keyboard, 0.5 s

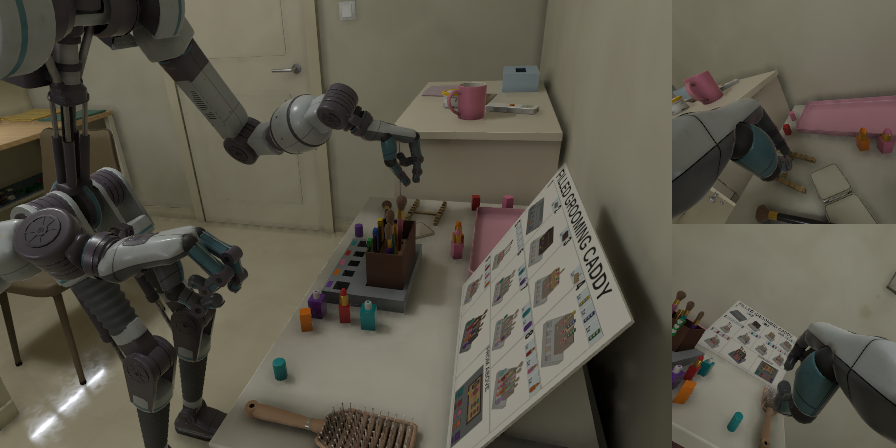R -177 366 535, 65 75 -15, 73 -67 -17, 10, tips 24 37 134, 26 80 135, 9 54 93. L 158 408 1085, 26 95 -17, -93 19 -32, 0, tips 21 -45 153, 25 -69 155, 9 -54 89. Base. Camera 528, -3 44 90, 100 7 0

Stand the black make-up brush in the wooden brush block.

L> a35 f31 w6 k3 e15 z12 thumb 0 4 1 index 0 -4 0 middle 0 0 2
